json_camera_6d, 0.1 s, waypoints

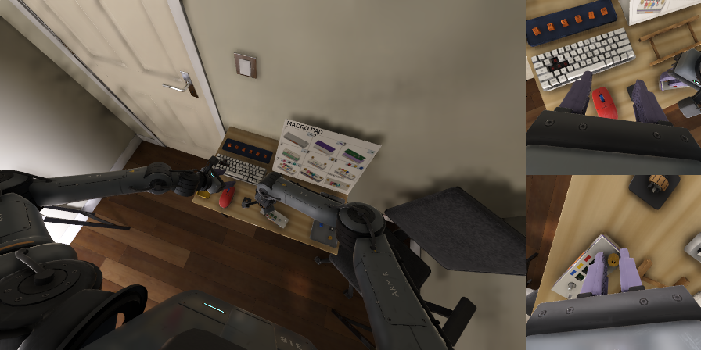R 12 157 860, 0 36 93, -37 -87 34, 22. L -152 13 747, 45 -6 89, 65 71 -28, 60. Base. Camera 902, 0 -36 -93
{"right": {"position": [0.012, 0.157, 0.860], "rotation": [-0.931, 0.340, -0.134, -0.366, -0.867, 0.338], "gripper": 0.022}, "left": {"position": [-0.152, 0.013, 0.747], "rotation": [0.617, -0.701, -0.359, 0.647, 0.711, -0.276], "gripper": 0.060}, "base": [0.000, 0.000, 0.000]}

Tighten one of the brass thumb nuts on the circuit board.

{"right": {"position": [0.012, 0.157, 0.859], "rotation": [-0.933, 0.334, -0.132, -0.359, -0.870, 0.339], "gripper": 0.000}, "left": {"position": [-0.152, 0.013, 0.747], "rotation": [0.619, -0.699, -0.359, 0.646, 0.712, -0.274], "gripper": 0.060}, "base": [0.000, 0.000, 0.000]}
